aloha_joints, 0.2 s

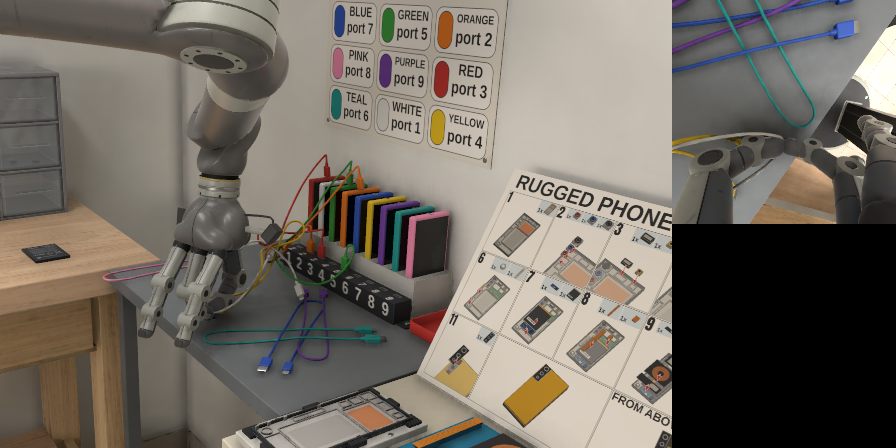R joints 64 91 64 110 111 -86 63, 490 -98 20, -14 -2 -99, -98 -14 14, 0, tips 0 -12 159, 30 103 172, 0 7 161, -30 103 173. Torso joints 916. Base. Camera -263 -810 473, 80 53 -29, 56 -83 4
[1.115, 1.584, 1.119, 1.915, 1.929, -1.503, 1.098, 0.00, 0.000, -0.012, 0.159, 0.030, 0.103, 0.172, 0.000, 0.007, 0.161, -0.030, 0.103, 0.173, 0.916, 0.000, 0.000, 0.000]

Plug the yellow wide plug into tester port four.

[1.098, 1.585, 1.120, 1.892, 1.935, -1.501, 1.090, 0.00, 0.000, -0.008, 0.156, 0.030, 0.103, 0.172, 0.000, 0.001, 0.158, -0.030, 0.103, 0.173, 0.916, 0.000, 0.000, 0.000]
